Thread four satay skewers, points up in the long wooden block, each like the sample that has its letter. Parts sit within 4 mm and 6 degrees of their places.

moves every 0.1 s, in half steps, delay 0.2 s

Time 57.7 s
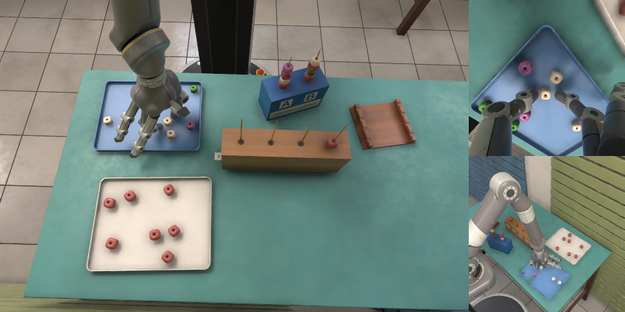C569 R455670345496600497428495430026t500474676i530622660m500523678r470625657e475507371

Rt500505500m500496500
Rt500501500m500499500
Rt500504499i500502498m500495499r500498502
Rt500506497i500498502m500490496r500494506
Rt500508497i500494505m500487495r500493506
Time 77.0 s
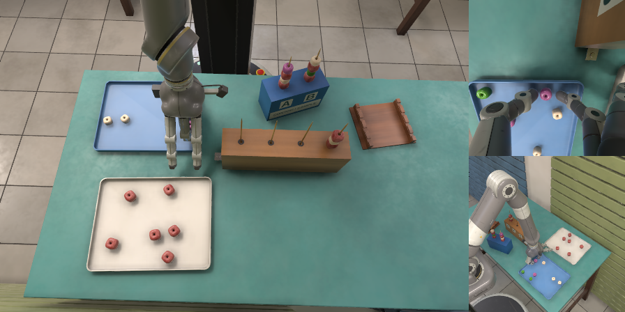C569 R471671342500600495498495400033t500471675i530625657m500527678r470625657e479506371

Rt500504500m500495500
Rt500504500m500496500
hold
Rt500504501
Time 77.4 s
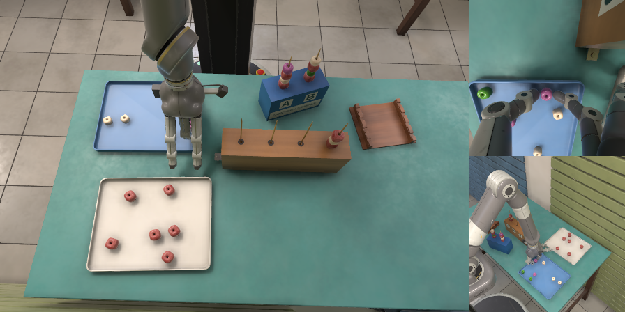C569 R471671342500600495498495400024t500474675i530625657m500521678r470625657e479506371

Rt500501500m500497499
Rt500504499i500498502m500492497r500496504
Rt500506497i500493506m500487495r500493506
R501486497t500507498i500491508r500493506
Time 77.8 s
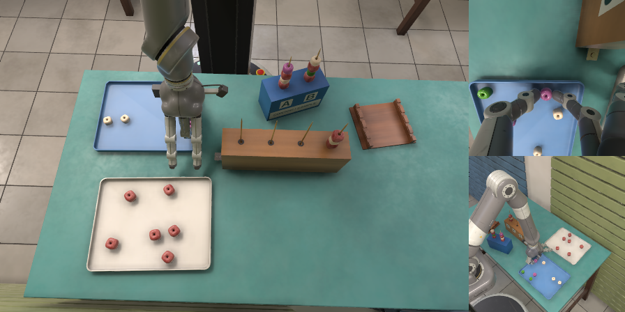C569 R471671342500600495498495400020t500476676i530625657m500519678r470625657e479506371

R502456499t500508497i500491507r500492506
R506426499i500492506r500492506e534448555
R514410498i500493505r500492506e547442569
R524406494i500497502r500492505e550444576
